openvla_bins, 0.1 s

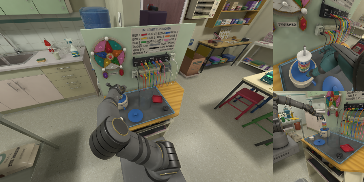R -133 2 753, -39 36 85, 67 -52 53, 49, tips 13 -3 104, 13 81 106, 6 37 62. Base. Head -18 44. Camera 765, 0 -72 -69

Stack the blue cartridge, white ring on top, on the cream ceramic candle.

125 126 134 128 128 128 154 128 128 128 128 128 128 128 128 128 128 128 128 128 128
